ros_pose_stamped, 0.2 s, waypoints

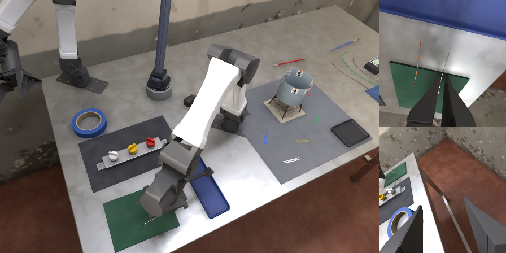R 311 -360 927, 68 52 -51, 47 -85 -24, 75. L 420 215 819, 19 -19 -96, 71 71 0, 11. Camera 687 308 1558, -59 -15 -79, -32 95 6
right_pose: {position: {x: 0.3107, y: -0.3605, z: 0.9267}, orientation: {x: -0.855, y: -0.158, z: -0.440, w: 0.223}}
right_gripper: {position: 0.0750}
left_pose: {position: {x: 0.4198, y: 0.2148, z: 0.8192}, orientation: {x: 0.378, y: 0.916, z: -0.049, w: 0.125}}
left_gripper: {position: 0.0107}

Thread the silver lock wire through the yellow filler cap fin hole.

left_pose: {position: {x: 0.4188, y: 0.2151, z: 0.8175}, orientation: {x: 0.378, y: 0.916, z: -0.050, w: 0.122}}
